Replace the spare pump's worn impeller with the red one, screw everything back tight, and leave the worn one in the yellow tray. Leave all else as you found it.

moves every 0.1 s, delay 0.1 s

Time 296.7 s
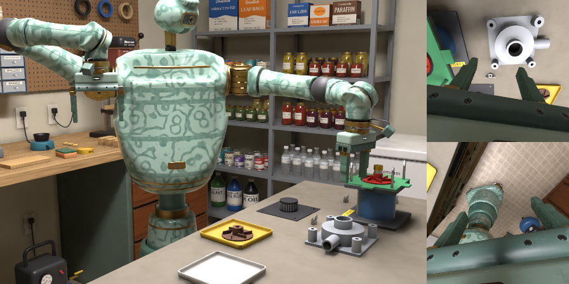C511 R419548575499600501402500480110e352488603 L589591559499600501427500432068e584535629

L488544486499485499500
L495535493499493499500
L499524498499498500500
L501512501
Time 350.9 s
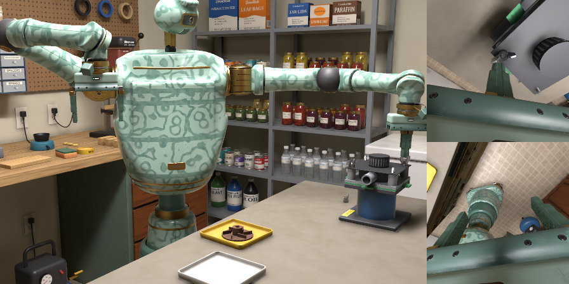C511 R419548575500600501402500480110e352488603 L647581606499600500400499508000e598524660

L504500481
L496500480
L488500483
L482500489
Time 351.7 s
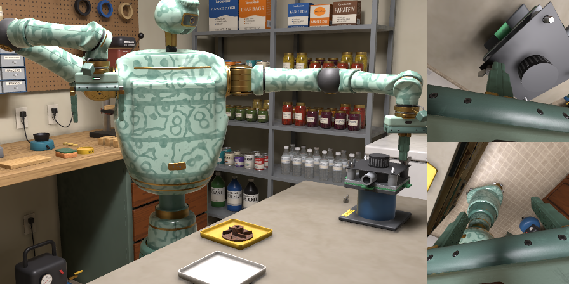C511 R419548575500600501402500480110e352488603 L638581600501600500400501508000e599524661

L502499521
L511500519
L517500513
L519500504
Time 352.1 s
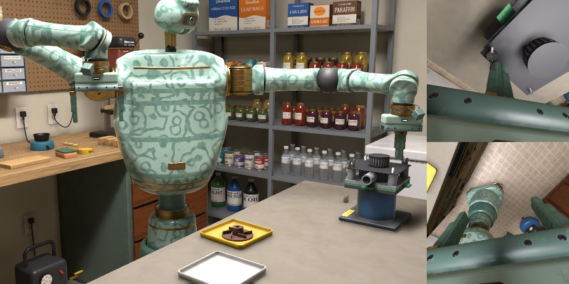C511 R419548575500600501402500480110e352488603 L641581607500600500400500508000e599524666

L520500495
L517500487
L508500481
L499500480
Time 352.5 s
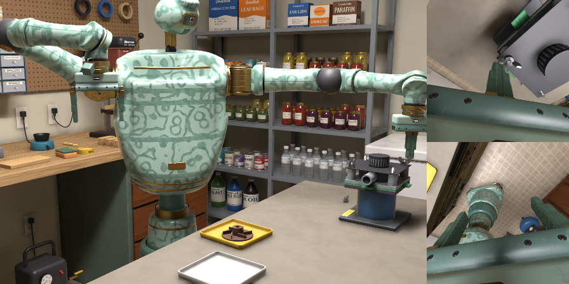C511 R419548575500600501402500480110e352488603 L648581604499600500400499507000e597524654

L490500481
L484499486
L481499495
L479499503
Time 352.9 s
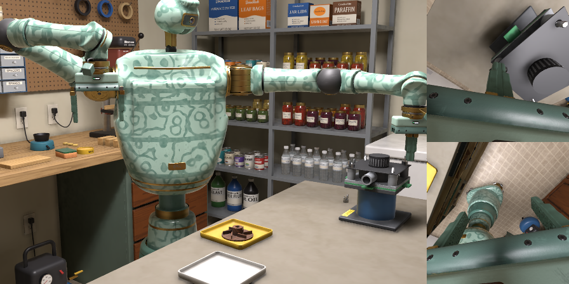C511 R420548575499600501402500480110e353488603 L643581598500600501400500508000e597524654

L481499511
L489499518
L499499521
L508500521
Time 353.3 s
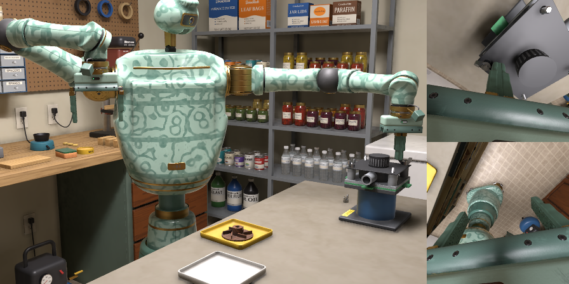C511 R419548575500600501402500480110e352488603 L638581604500600500400500508000e599524665

L515500515
L519500507
L520500498
L518500491
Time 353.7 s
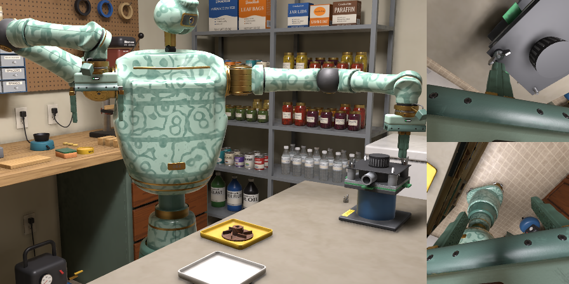C511 R419548575500600501402500480110e352488603 L645581607499600500400499508000e599525662

L511500484
L503500480
L493500480
L486500483e499495497
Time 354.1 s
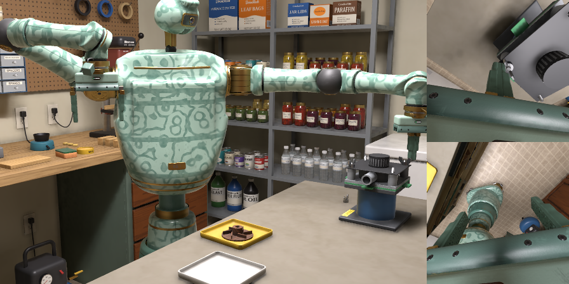C511 R419548575499600501402500480110e352488603 L647581600500600501400500508000e596525651

L482500492e503497513
L480499501e506500522
L480499509e506499528
L485499516
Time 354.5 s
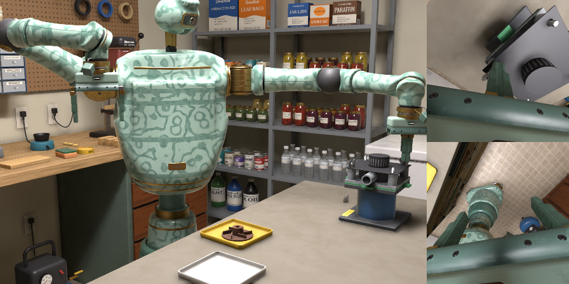C511 R419548575500600501402500480110e352488603 L639582599501600500400501508000e598524659

L495499520
L503500521
L504500514
hold
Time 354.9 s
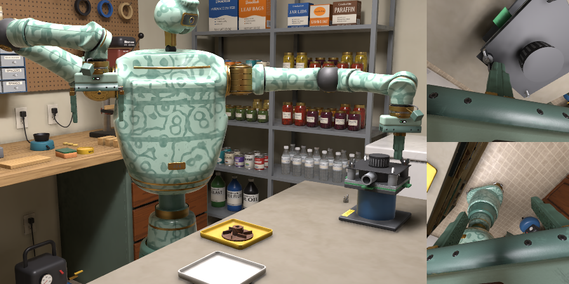C511 R419548575500600501402500480110e352488603 L639582606500600500400500508000e599524667

L500499501
hold
hold
L499495500
L499491498
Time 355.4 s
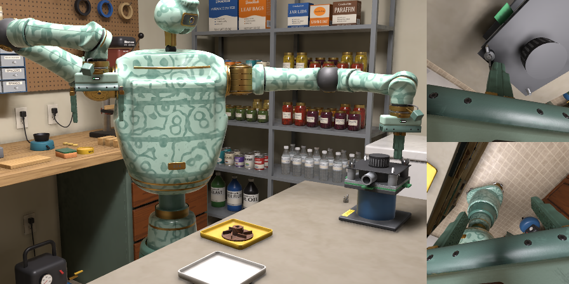C511 R419548575500600501402500480110e352488603 L639581607500600500400500508000e599523667

L500491498
L501493498500500500520
L504496496
L507499495
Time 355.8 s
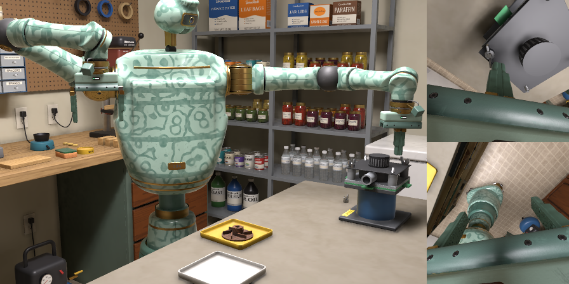C511 R419548575500600501402500480110e352488603 L639578606500600500400500508019e599523665

L508500495
L507500495
L505500496
L503500498
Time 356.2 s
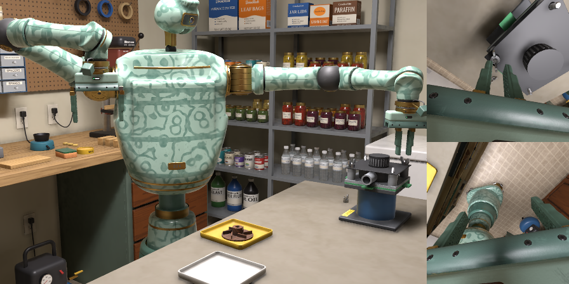C511 R419548575500600501402500480110e352488603 L642578603500600500400500508020e598523660

L501503499
L500507500
L500509500
L500509501500502500500
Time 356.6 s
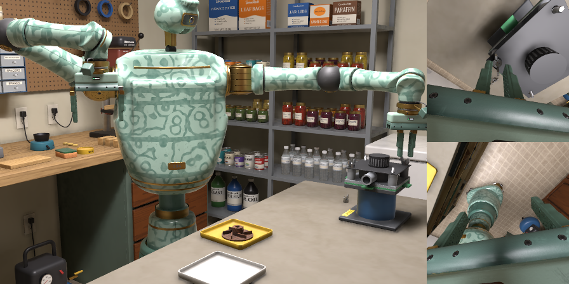C511 R419548575500600501402500480110e352488603 L643580603500600500400500508020e598523659

L500505500500516500500
L500501500499531500500
L500500500499538500500
L500499501500539500500
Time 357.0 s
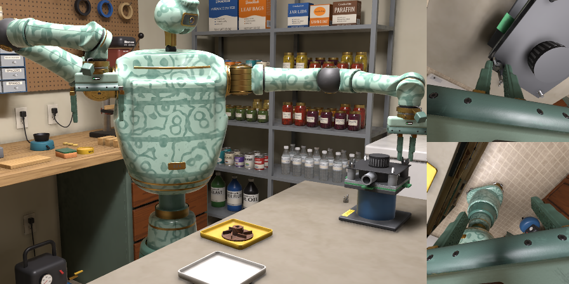C511 R419548575500600501402500480110e352488603 L643582603500600500407500537020e598524659

L499499500500535500500
L499499500499530500500
L499499500499527500500
L499499500500527500500
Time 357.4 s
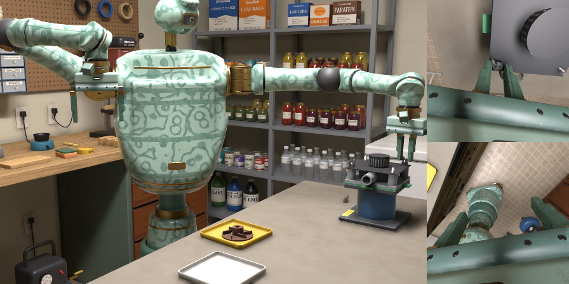C511 R419548575499600501402500480110e352488603 L643582603500600500437500577021e598524660

L499499500500527500500
L499499500500527500500
L500499500500527500500
L500499500500526501500
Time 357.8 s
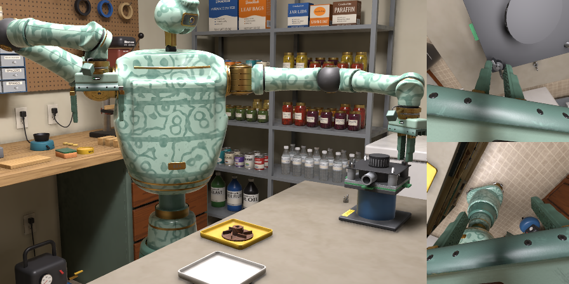C511 R419548575499600501402500480110e352488603 L643582603501600500472500596021e598523660

L500499500500519500500
L500499500500513500500
L500499501500511500500
L500499500500497500500
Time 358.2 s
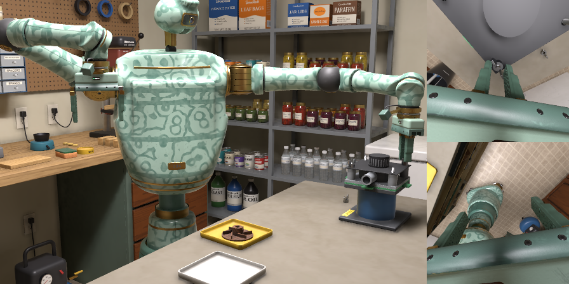C511 R419548575500600501402500480110e352488603 L643582603500600500496500600022e598523659

hold
hold
hold
hold
L500500500500501500507
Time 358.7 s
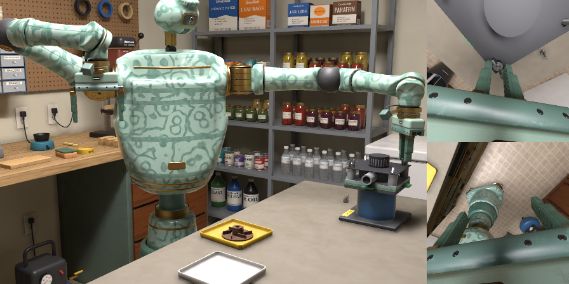C511 R419548575500600501402500480110e352488603 L643582603500600500492500600020e598523659

hold
hold
hold
L499497501
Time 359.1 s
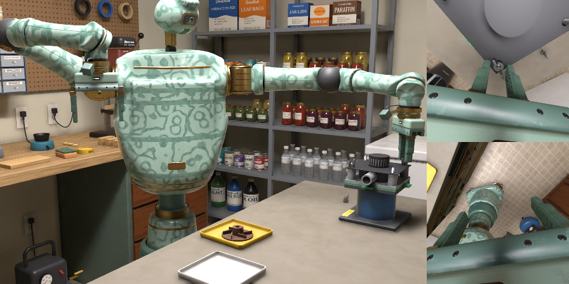C511 R419548575500600501402500480110e352488603 L643582602500600500493500600027e598523659

L499490501
L500484502500497500500
L499482507500489500500
L499483513500479500527
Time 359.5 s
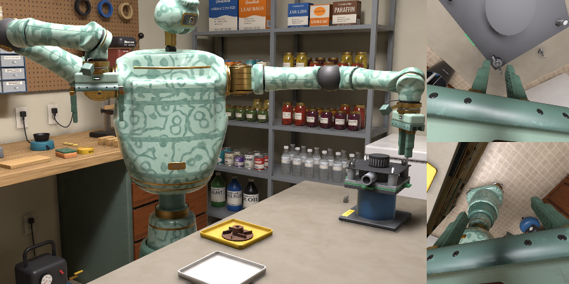C511 R419548575500600501402500480110e352488603 L643577604500600500485500599027e599521661

L498490521500466500500
L497498527500456500500
L497505530500451500500
L497509530501451500500
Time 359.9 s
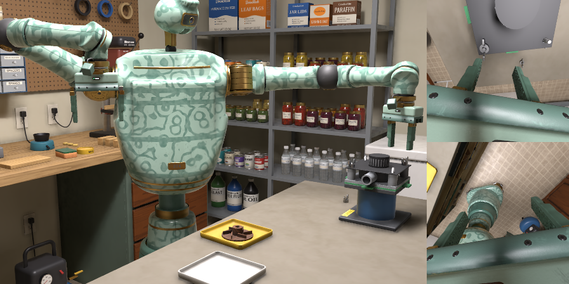C511 R419548575500600501402500480110e352488603 L642575614501600500431501573054e600523673

L497513530500450501500
L497516530500450500500
L497519530500450500500
L497523530500451500500
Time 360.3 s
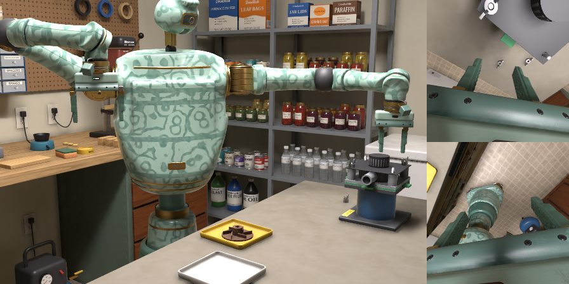C511 R419548575500600501402500480110e352488603 L641582627501600500400501506054e599525687

L498529530500450500500
Re500500500 L498535529500451500500e495507521
L497544527500455500500e495509516
L497549522500462500500e497507508
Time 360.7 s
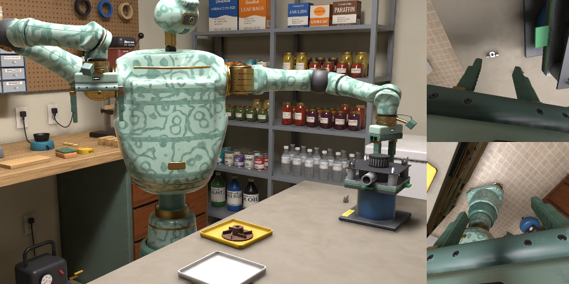C511 R419548575500600501402500480110e352488603 L640598640501600500421500439054e597527696

L499550516500474500500e500505498
L500545509500486500500
L500533504500494500500
L500520501
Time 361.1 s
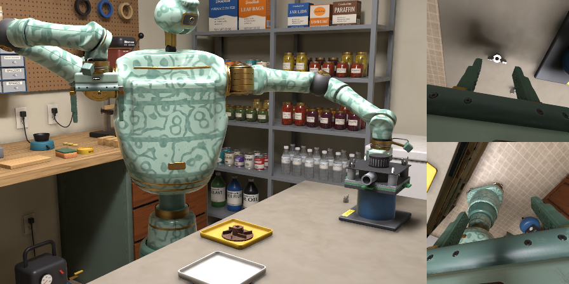C511 R419548575500600501402500480110e352488603 L639617644500600500440500420054e598529693

L500508500
hold
hold
L499505501
L499511501
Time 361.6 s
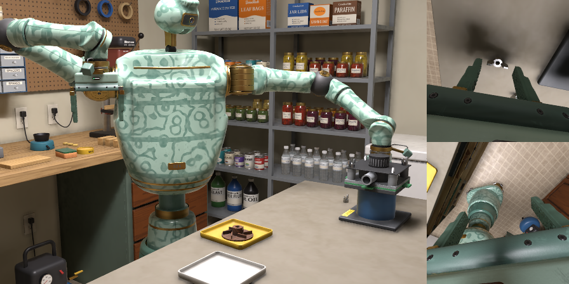C511 R419548575500600501402500480110e352488603 L639620644500600500440500420054e598529691

L499514501
L500513500
L500509501
hold
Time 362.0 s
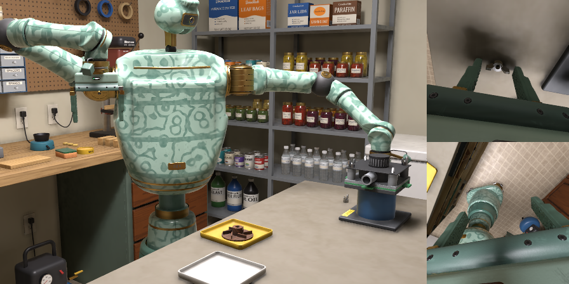C511 R419548575500600501402500480110e352488603 L639626644500600500440500420054e599529688

L500500500
L500500500500500499479
L500500500
hold
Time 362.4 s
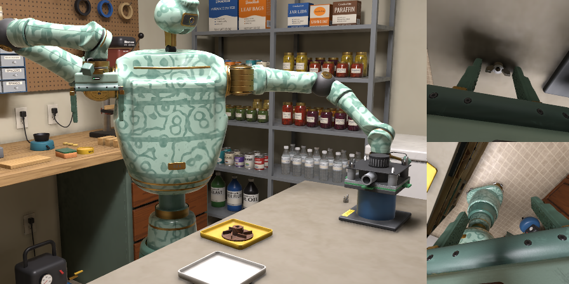C511 R419548575500600501402500480110e352488603 L639626645501600500440500420039e599529688

hold
hold
L500499500500500500494
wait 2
L499493500
L499484500
L499470501
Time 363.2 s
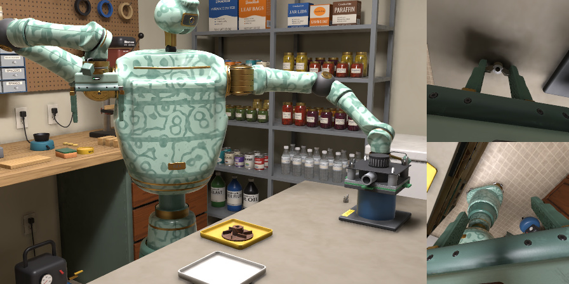C511 R419548575499600501402500480110e352488603 L639624644501600500440500420039e598529690

L499458501500500501500
L499450499
L499446496
L497445489500498501500
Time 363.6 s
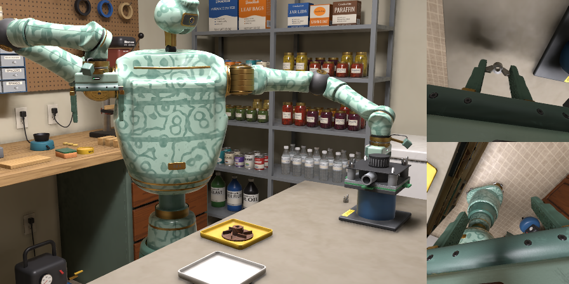C511 R419548575499600501402500480110e352488603 L639605644501600499440500420039e596527699

L495447482500496501500
L494452475501495500500
L492456467501494500500
L491462459501493501500
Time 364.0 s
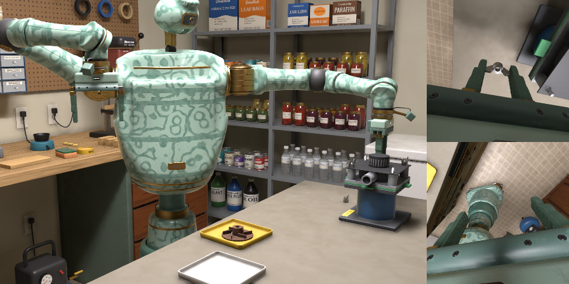C511 R419548575499600501402500480110e352488603 L637583636501600500445500417039e597525695

L490467454500492501500
L489473450500491500500
L488478448500490500500
L488485447500490500500
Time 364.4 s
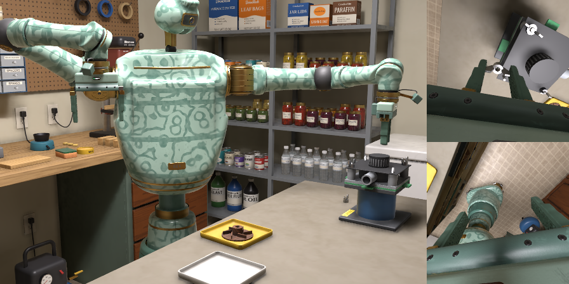C511 R419548575499600501402500480110e352488603 L633570615500600500456500410039e600523677

L488490447500490500500
L488495446500490499500
L488501446500490499500
L490511453500491499500
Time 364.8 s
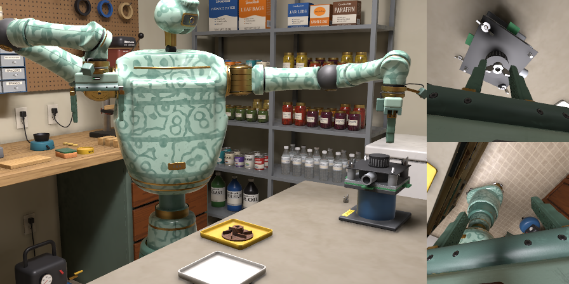C511 R419548575499600501402500480110e352488603 L627566592500600500470500404039e597522654

L493518463499493499500
L496519479499496500500
L499516494
L501510501
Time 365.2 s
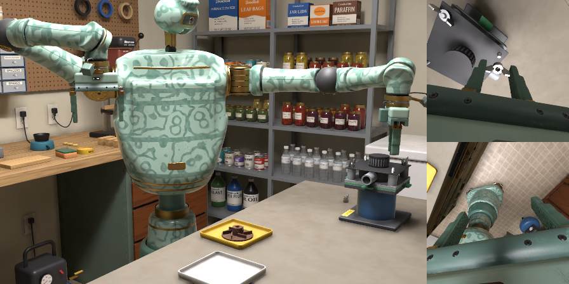C511 R419548575499600501402500480110e352488603 L625573579500600500479500402039e593525644

hold
hold
hold
L500500500
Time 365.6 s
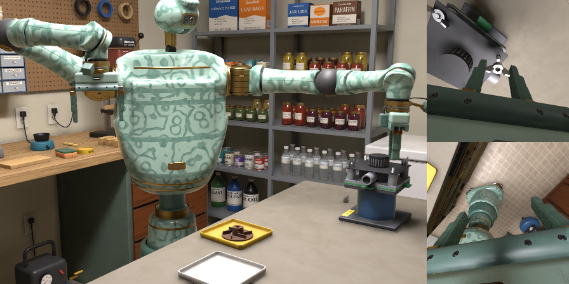C511 R419548575500600501402500480110e352488603 L625575579500600500479500402039e594525644

L500502500
L500504500
L500505500
L500505500
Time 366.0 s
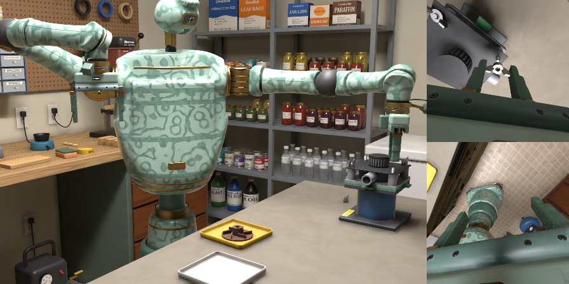C511 R419548575500600501402500480110e352488603 L625577579500600500479500402039e593526644

L500505500
L500504500
L500504501
L500505501
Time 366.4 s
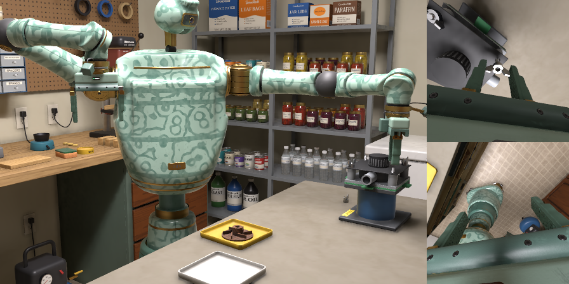C511 R419548575500600501402500480110e352488603 L625579579500600500479500402039e593527644

L500505501
L500505500
L500504500
L500504500
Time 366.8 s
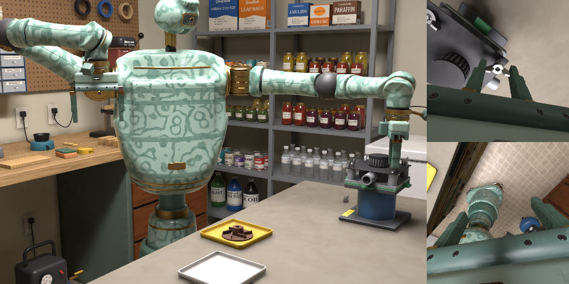C511 R419548575500600501402500480110e352488603 L625581579500600500479500402039e593528644

L500505501
L500505501
L500504500
L500503500
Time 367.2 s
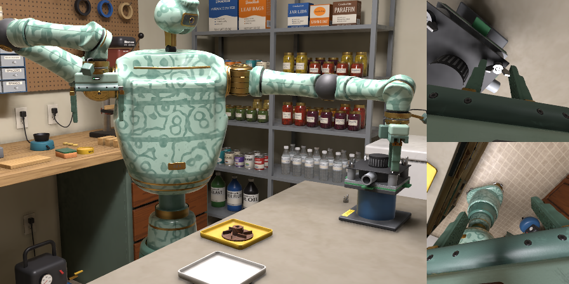C511 R419548575500600501402500480110e352488603 L625583579500600500479500402039e593529644

hold
L501500500
L500500500
hold
hold
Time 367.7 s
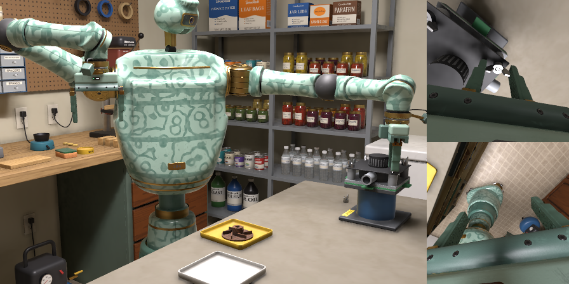C511 R419548575500600501402500480110e352488603 L625583579500600500479500402039e593529644

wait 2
L500500500500503500500
L500500500500519500500
L500501500499537500500
L500501500499545500500
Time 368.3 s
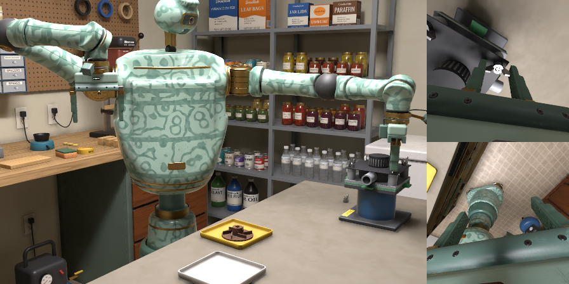C511 R419548575500600501402500480110e352488603 L625583579500600500452500412039e593529644

L500501500499546500500
L500501500499546500500
L500501501499543500500
L500501501499527500500
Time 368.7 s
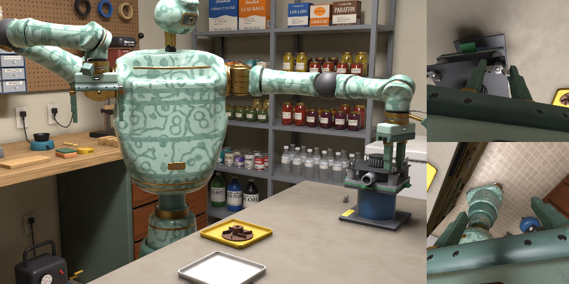C511 R419548575500600501402500480110e352488603 L625583579501600500408501461039e593527644

L500501501500510501513
hold
hold
hold
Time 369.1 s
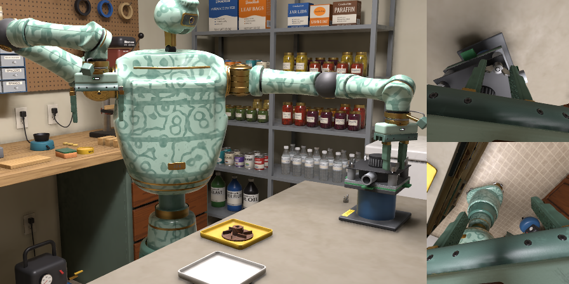C511 R419548575500600501402500480110e352488603 L625583579500600500405500470039e593527644

hold
hold
L500498500
L500492500
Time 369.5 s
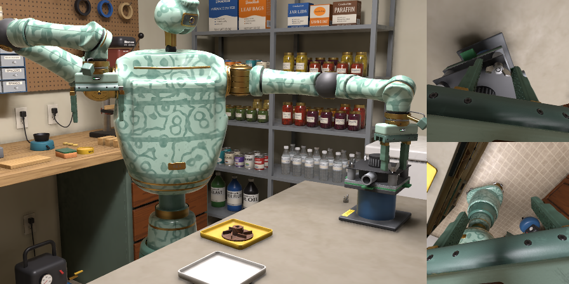C511 R419548575500600501402500480110e352488603 L625583579500600500405500470052e593527644

L500485500
L499484502500502500500
L500488504500505500500
L501493508500514500500
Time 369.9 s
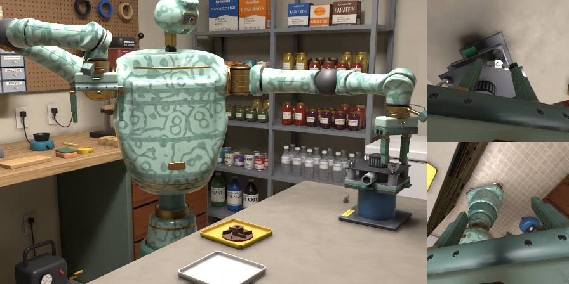C511 R419548575500600501402500480110e352488603 L625578579500600500404500473052e594525644

L501497512500521500460
L501499512499522500460
L501500510500518500460
L500500506500510500487
